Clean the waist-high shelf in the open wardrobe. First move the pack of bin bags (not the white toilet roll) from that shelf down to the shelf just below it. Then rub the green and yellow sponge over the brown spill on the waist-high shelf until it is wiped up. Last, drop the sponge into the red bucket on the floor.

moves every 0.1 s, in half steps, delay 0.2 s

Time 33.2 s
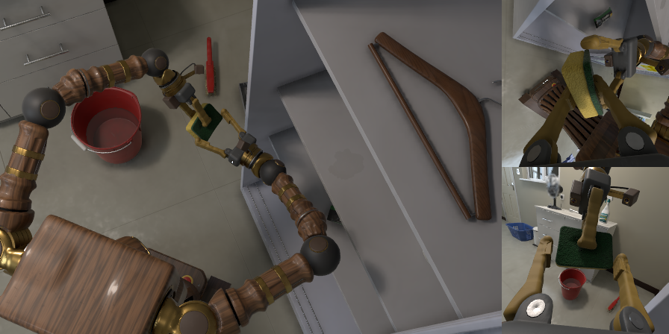C570 R479845411420497560560507580100e545812311 L476846413555573458562431462021e386784388

L484494504
L469492515
L444490533502500500500
L424492549505500503500
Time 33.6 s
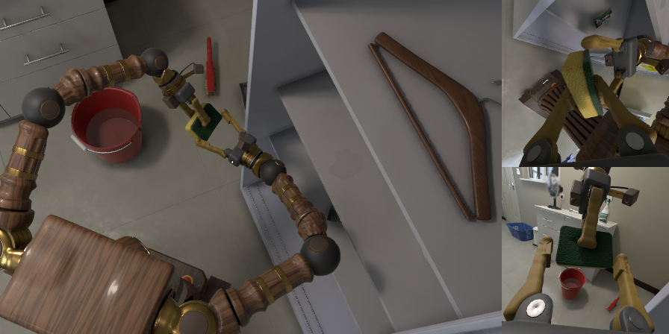C570 R479845411420497560560507580100e545812311 L475846414555573458562431462021e386784388

L404508562509498506500
L392528567514498510500
L387548570519498513500
L387560572523496514500
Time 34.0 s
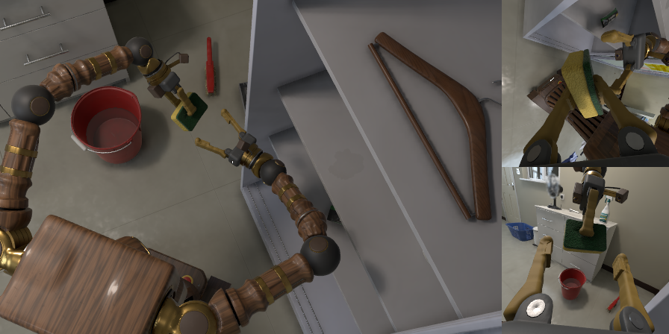C570 R479845411420497560560507580100e545812311 L463846422553575461564434461021e380784390

L389570571525496517500
L389578569527496517500
L392584567529496518500
L394588566528496520500
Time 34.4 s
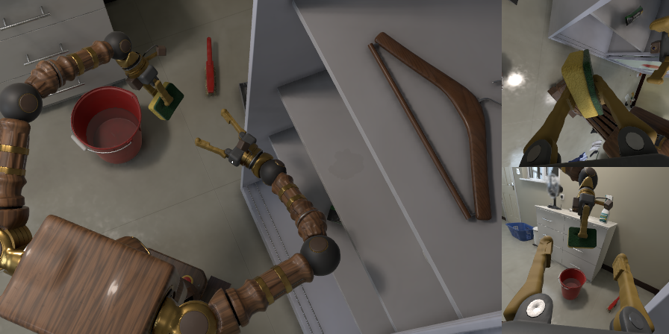C570 R479845411420497560560507580100e545812311 L446856435548583471569444454021e373785391

L395588564530496520500e493560519
L395588564530496520500
L393588561530496520500
L391588561530496520500
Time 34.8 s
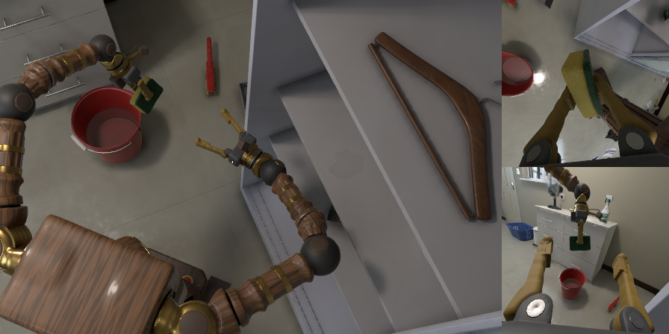C570 R479845411420497560560507580100e545812311 L429870446540591485575459448021e367788393

L393586561529496518500
L393584563529494518500
L393582563529494518500
L393582561530494518500
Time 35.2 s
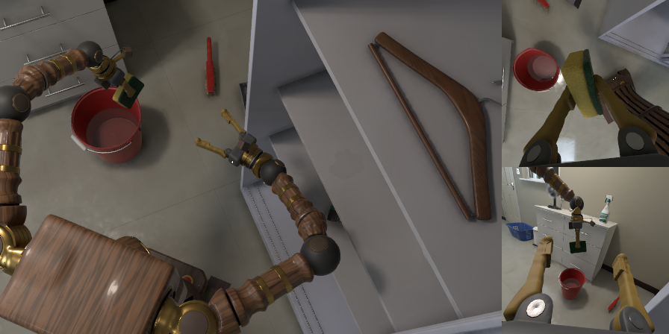C570 R479845411420497560560507580100e545812311 L413885457531595501579475445021e363794395

L394584559533496517500
L396586558533496517500
L397588556535496515500
L401590555540494514500
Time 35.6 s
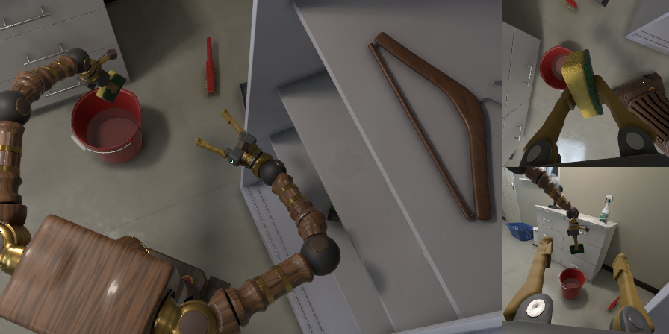C570 R479845411420497560560507580100e545812311 L396899468522596517583491444021e360802396

L402590553542494515500
L409588549542494515500
L425572536536496511500
L445552523529496509500
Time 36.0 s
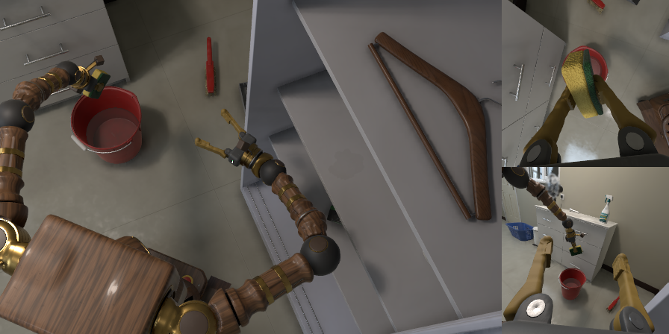C570 R479845411420497560560507580100e545812311 L380914478513592537584509447021e358814396

L466528510519498505500
hold
hold
hold
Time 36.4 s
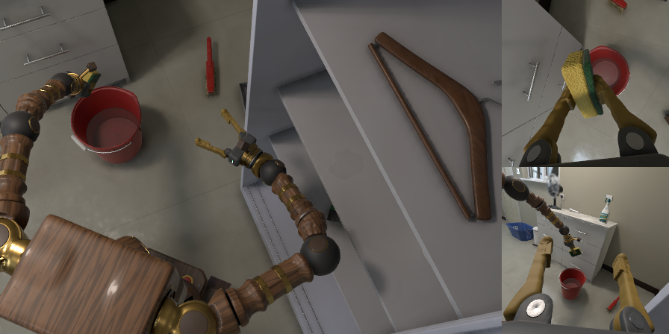C570 R479845411420497560560507580100e545812311 L371924484509586550584521450021e358828394

hold
hold
hold
hold
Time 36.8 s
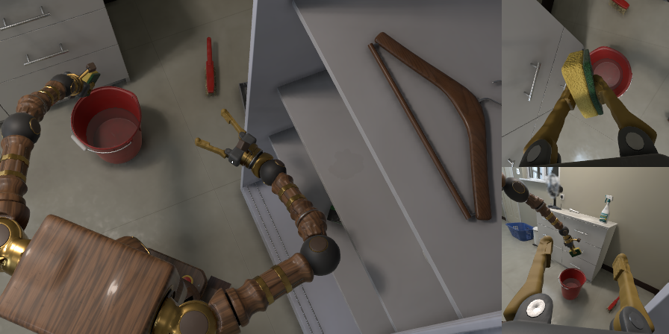C570 R479845411420497560560507580100e545812311 L371924484508586551584521451021e358829394

L502490486
hold
hold
hold
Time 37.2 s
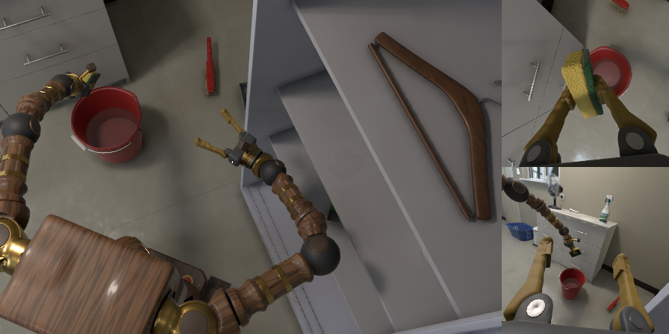C570 R479845411420497560560507580100e545812311 L371924484508586551584521451021e358829394

hold
R499504498e486510523 L501496488e516538494
R499512498e486520523 L501504488e516548494
R499524498e486532523 L501516488e516560494
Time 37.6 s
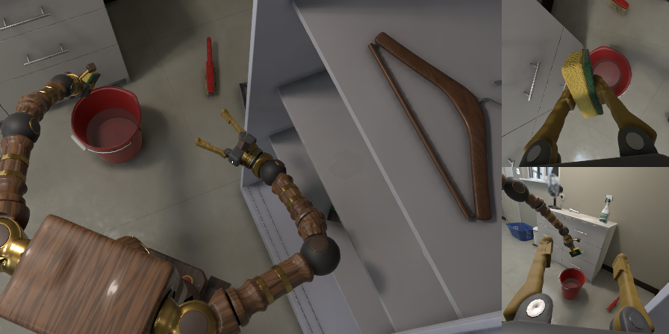C570 R479846411420497560560507580100e545812311 L371924484508586551584521451021e358828394

R499534498e486544521 L501528488e516572494
R497548495e486556521 L501542488e517586492
R497558495e486566521 L501552488e519600490
R499566496e486570523 L501560488e520610487
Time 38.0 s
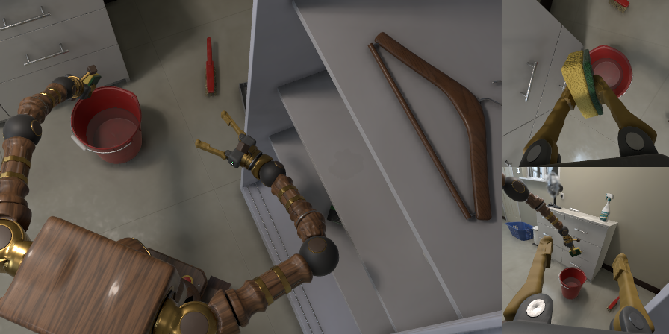C570 R479850411420497560560507580100e545815311 L371928484508586551584521451021e358831395

R499562498e486568523 L501556488e519604488
R499562498e486568523 L501554488e519602488
R499554498e486564521 L501546488e517590492
R499554496e487562519 L501548488e517590492
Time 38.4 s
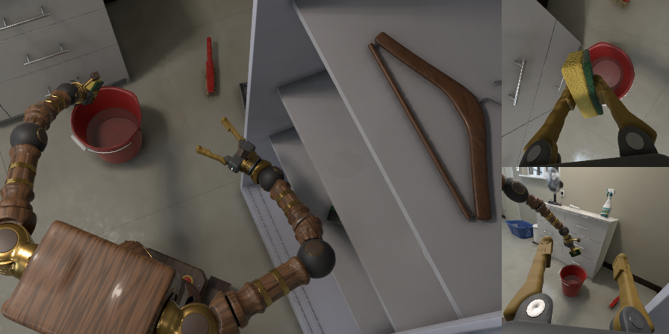C570 R479860411420497560560507580100e545825312 L371939484508586551584521451021e358843394

R499554496e489564520 L499548487e517588492
R499556496e489566520 L499550487e517592492
R499558498e487566519 L501550488e517592492
R499558498e487566519 L501550488e515594491
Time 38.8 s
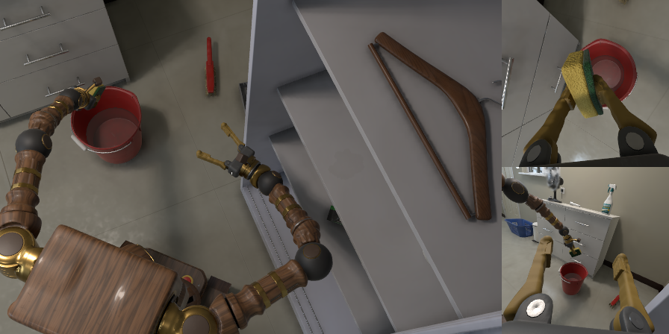C570 R479869411420497560560507580100e545834312 L370948484508586551584521451021e358852394

R499556498e489564520 L501548488e515588491
R499556498e489564520 L499548487e515588491
R499556498e489564520 L501548488e517590492
R499554498e489562518 L501546488e514586493
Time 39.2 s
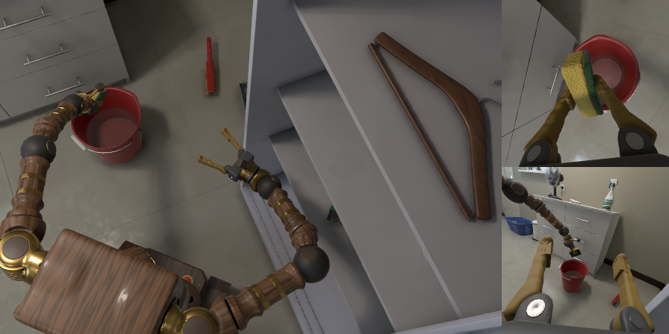C570 R479880411420497560560507580100e545846312 L370959484508586551584521451021e358864394

R499556498e489564518 L501550488e515590491
R499554496e489564518 L501548488e514586493
R499558496e489566518 L501552488e515592491
R500556498e489566518 L501550488e515588491
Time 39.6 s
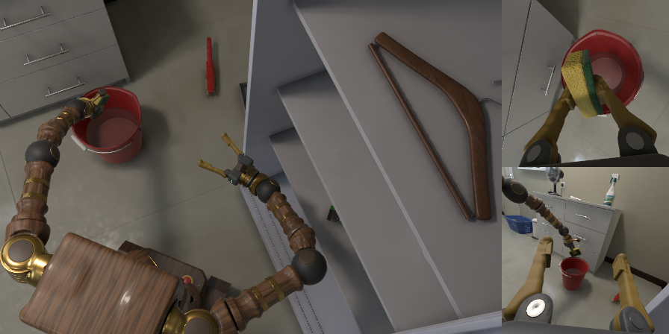C570 R479889411420497560560507580100e545855312 L370968484508586551584521451021e358874394

R500556498e489566518 L501550488e515588491
R499556498e489564518 L501548488e514586493
R499554498e489562518 L501546488e514582493
R499548498e490558516 L501540490e512574495
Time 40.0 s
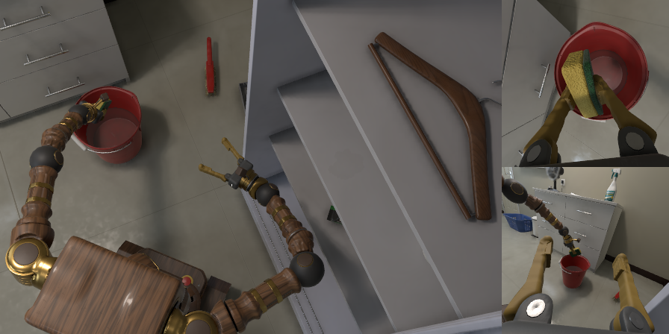C570 R479898411420497560560507580100e545862312 L371976484508586551584521451021e359881394

R499536498e492552515 L501530490e509560498
R499524498e492540515 L501518490e509550498
R499512496
L501498490
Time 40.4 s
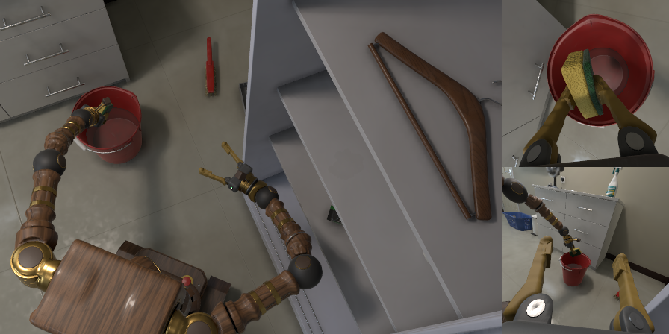C570 R479906411420497560560507580100e545872312 L371984484508586551584521451021e358890394

hold
hold
L501496490500500500540
L501494490500500500540
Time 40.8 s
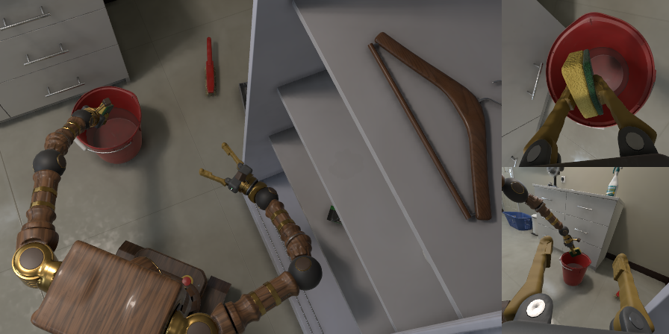C570 R479906411420497560560507580100e545873312 L371985484508586551584521451021e358890394

L501494490500500500540
L501494490502500500540
L501494490502500500528
hold
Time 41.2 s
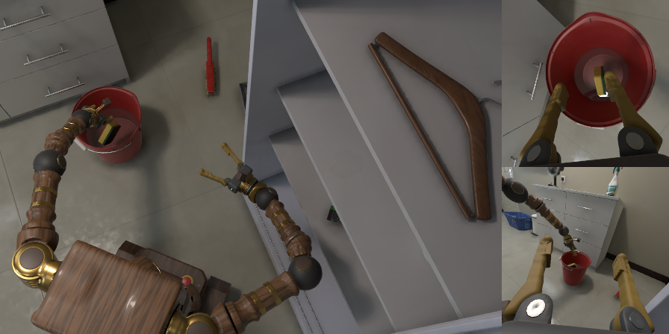C570 R479906411420497560560507580100e545873312 L371985484508586551584521451073e358890394

L502490490500500500467
L503480488
L502466486500500500503
L501444480
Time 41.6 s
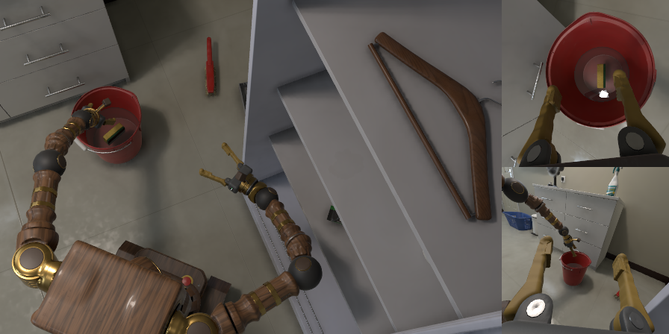C570 R479906411420497560560507580100e545873312 L371985484508586551584521451080e358890394

L500424475
L501410473
L499408473
L500424477
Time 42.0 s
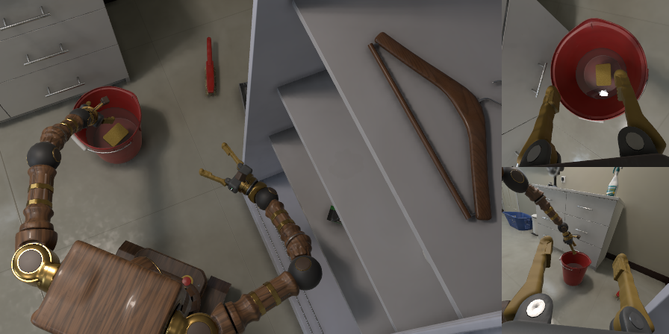C570 R479906411420497560560507580100e545873312 L371976482508585551584521451090e357880396

L499444481
L499468487
L500482492
hold
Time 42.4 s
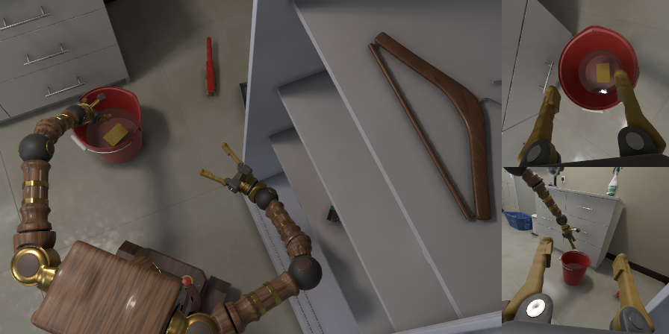C570 R479906411420497560560507580100e545873312 L370965479508585551584521451090e356863396

hold
hold
hold
hold
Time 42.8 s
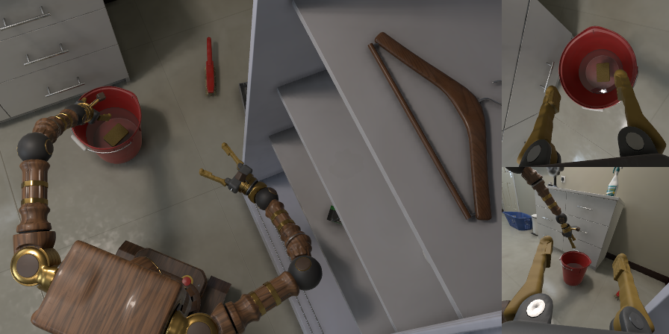C570 R479906411420497560560507580100e545873312 L370964479508586551584521451090e356862395

hold
hold
hold
hold
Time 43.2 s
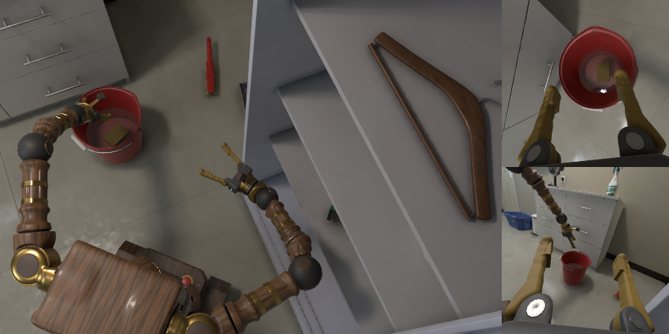C570 R479906411420497560560507580100e545873312 L370964479508586551584521451090e356862395

hold
hold
hold
hold
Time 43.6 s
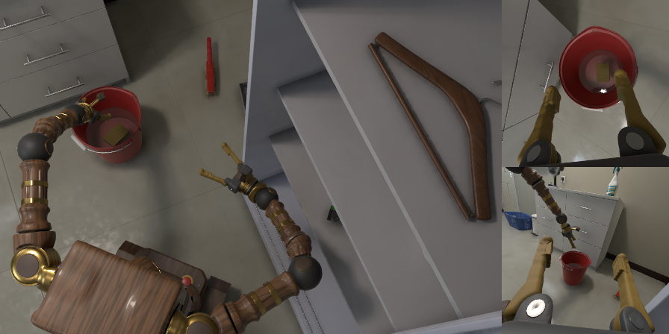C570 R479906411420497560560507580100e545873312 L370964479508586551584521451090e356862395

hold
hold
hold
hold
